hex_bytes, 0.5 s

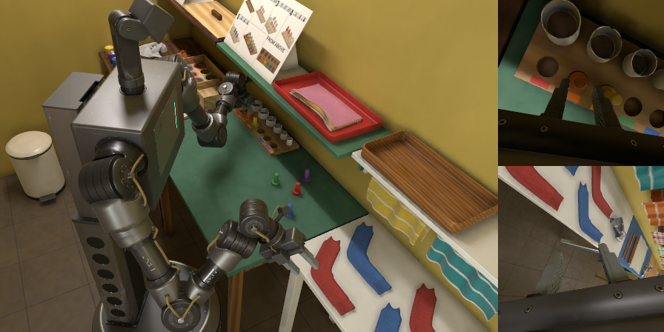R 189 885 625, 68 72 -14, 70 -69 -15, 50. L 47 1079 1652, 32 91 28, 65 0 -76, 34. Base. Camera 1155, 3 66 75, 100 -5 0

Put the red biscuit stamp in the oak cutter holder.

8008008008008008008AB585B4764774D805996B06800800800
